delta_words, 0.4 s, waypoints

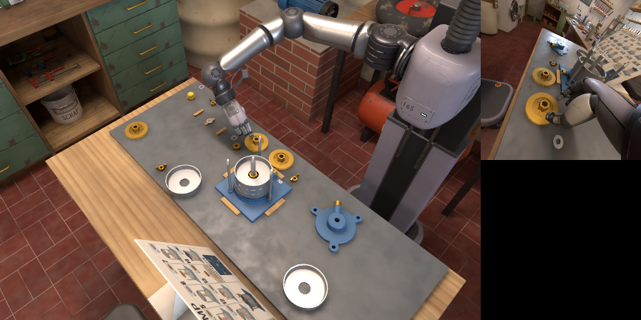R 4 824 774, 36 93 8, 27 -3 -96, 18, tips 12 18 105, 13 60 105, 5 36 62, -8 34 56. Base. Camera 1755, -2 78 62, 100 3 0

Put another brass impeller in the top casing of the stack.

R right 20 down 36 near 7 tipnear 1 cw 6 tipright 1 open 1t500500500i500500500m500500500r500500500 B500500500
